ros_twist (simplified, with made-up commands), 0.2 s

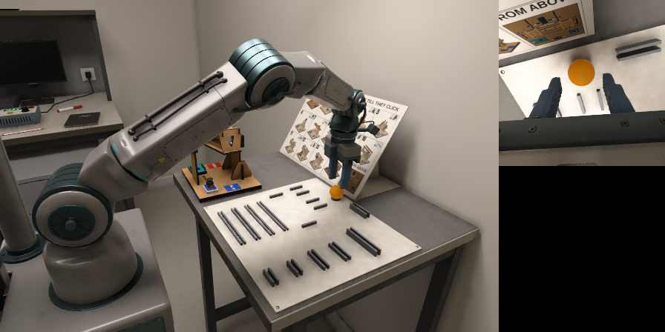R 700 87 933, 0 0 -100, -14 -99 0, 52. Base. Camera 123 -554 1370, 38 82 -43, 90 -43 -1

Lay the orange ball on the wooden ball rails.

twist: {linear: {x: 0.000, y: 0.000, z: -0.071}, angular: {x: 0.00, y: 0.00, z: 0.00}}
gripper: {position: 0.052}
cmd_vel: {linear: {x: 0.000, y: 0.000}, angular: {z: 0.00}}
